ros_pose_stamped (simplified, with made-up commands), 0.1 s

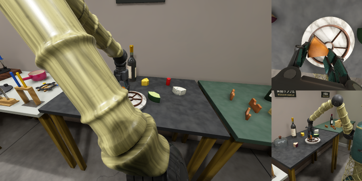R 381 -656 102, -1 0 -100, -100 -1 1, 56. Base. Head -70 32. Camera 81 -85 492, 29 -80 -53, -94 -34 0
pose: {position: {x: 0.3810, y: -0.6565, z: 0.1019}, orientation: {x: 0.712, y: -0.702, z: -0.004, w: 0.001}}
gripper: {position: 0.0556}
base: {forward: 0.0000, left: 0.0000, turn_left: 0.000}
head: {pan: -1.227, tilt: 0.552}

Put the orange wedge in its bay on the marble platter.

pose: {position: {x: 0.3837, y: -0.6534, z: 0.1018}, orientation: {x: 0.715, y: -0.699, z: -0.005, w: 0.002}}
gripper: {position: 0.0509}
